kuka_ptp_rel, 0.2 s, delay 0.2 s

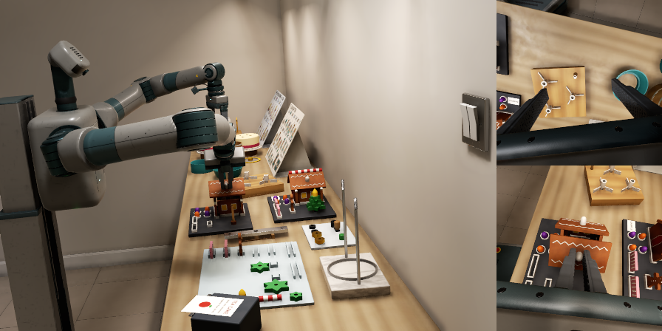R joints 102 34 -107 117 -78 39 -11, 534 26 133, 3 62 -78, 100 -5 -1, 15. L joints 115 65 -101 101 -78 99 -128, 553 451 225, 0 0 -100, -28 96 0, 128. Torso joints 608. Base. Camera 411 -1873 643, 10 97 -23, 99 -13 -8

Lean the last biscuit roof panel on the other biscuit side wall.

R: PTP_REL {A1 0.28, A2 -0.09, A3 -0.34, A4 -0.03, A5 0.22, A6 -0.27, A7 -0.09}
R: GRIP(13.2)
L: PTP_REL {A1 0.00, A2 -0.02, A3 0.00, A4 -0.05, A5 0.01, A6 0.01, A7 -0.03}
